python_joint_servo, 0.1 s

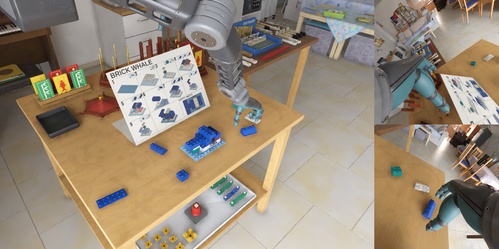R joints 65 52 -121 75 16 -26 106, 539 -422 70, -1 1 -100, 96 -27 -1, 80, tips 14 -1 125, 23 94 125, 6 94 126, -10 40 66. L joints 69 17 -84 112 34 -97 88, 457 -51 379, 0 0 -100, -100 0 0, 96, tips 15 12 123, 21 -106 124, 4 -106 125, -13 -107 122. Torso joints 537. Base. Camera -215 -931 747, 51 59 -62, 76 -65 0
right.servo_j([1.143, 0.909, -2.110, 1.304, 0.288, -0.459, 1.842])
right.gripper.move(0.080)
right.move_thumb(0.014, -0.001, 0.125)
right.move_index(0.023, 0.094, 0.125)
right.move_middle(0.006, 0.094, 0.126)
right.move_ring(-0.010, 0.040, 0.066)
left.servo_j([1.205, 0.300, -1.460, 1.956, 0.593, -1.699, 1.529])
left.gripper.move(0.096)
left.move_thumb(0.015, 0.012, 0.123)
left.move_index(0.021, -0.106, 0.124)
left.move_middle(0.004, -0.106, 0.125)
left.move_ring(-0.013, -0.107, 0.122)
torso.move(0.537)
base.move(0.000, 0.000, 0.000)

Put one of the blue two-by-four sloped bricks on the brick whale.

right.servo_j([1.089, 0.821, -2.087, 1.148, 0.321, -0.426, 1.860])
right.gripper.move(0.079)
right.move_thumb(0.015, -0.001, 0.125)
right.move_ring(-0.010, 0.041, 0.065)
left.servo_j([1.204, 0.300, -1.460, 1.956, 0.593, -1.698, 1.529])
